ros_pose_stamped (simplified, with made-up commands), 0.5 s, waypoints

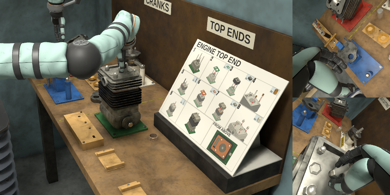R 582 -73 1010, -1 -1 -100, 40 92 -1, 24, tips 13 21 104, 20 58 105, 5 58 105. L 455 229 1047, -1 -42 -91, 0 -91 42, 32, tips 13 -16 105, 20 -61 105, 5 -62 105. Base. Camera 96 -1165 1477, 42 79 -44, 89 -46 2
right_pose: {position: {x: 0.5815, y: -0.0732, z: 1.0095}, orientation: {x: -0.202, y: -0.979, z: 0.004, w: 0.002}}
right_gripper: {position: 0.0244}
right_thumb: {thumb_x: 0.0128, thumb_y: 0.0208, thumb_z: 0.1043}
right_index: {index_x: 0.0196, index_y: 0.0580, index_z: 0.1051}
right_middle: {middle_x: 0.0054, middle_y: 0.0576, middle_z: 0.1052}
left_pose: {position: {x: 0.4553, y: 0.2294, z: 1.0470}, orientation: {x: 0.977, y: -0.002, z: -0.005, w: 0.215}}
left_gripper: {position: 0.0325}
left_thumb: {thumb_x: 0.0128, thumb_y: -0.0164, thumb_z: 0.1049}
left_index: {index_x: 0.0203, index_y: -0.0612, index_z: 0.1054}
left_middle: {middle_x: 0.0051, middle_y: -0.0618, middle_z: 0.1053}
base: {forward: 0.0000, left: 0.0000, turn_left: 0.000}

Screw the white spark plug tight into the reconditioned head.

right_pose: {position: {x: 0.5809, y: -0.0713, z: 1.0094}, orientation: {x: -0.044, y: -0.999, z: 0.000, w: 0.001}}
right_gripper: {position: 0.0243}
right_thumb: {thumb_x: 0.0129, thumb_y: 0.0209, thumb_z: 0.1043}
right_index: {index_x: 0.0196, index_y: 0.0573, index_z: 0.1050}
right_middle: {middle_x: 0.0054, middle_y: 0.0578, middle_z: 0.1045}
left_pose: {position: {x: 0.4552, y: 0.2301, z: 1.0469}, orientation: {x: 0.976, y: -0.002, z: -0.005, w: 0.216}}
left_gripper: {position: 0.0326}
left_thumb: {thumb_x: 0.0124, thumb_y: -0.0161, thumb_z: 0.1049}
left_index: {index_x: 0.0205, index_y: -0.0614, index_z: 0.1058}
left_middle: {middle_x: 0.0050, middle_y: -0.0621, middle_z: 0.1052}
